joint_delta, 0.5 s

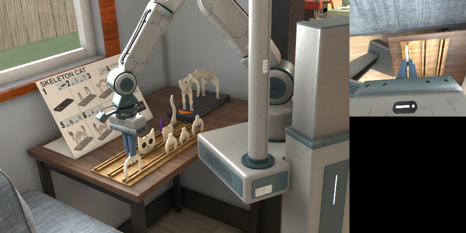R joints -48 34 31 116 -26 38 -24, 189 432 858, -1 0 -100, 87 50 -2, 5. Torso joints 488. Base. Camera -898 684 1430, 86 -32 -39, -37 -93 -7

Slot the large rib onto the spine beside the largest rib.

R603391532517594569465495 B500500500
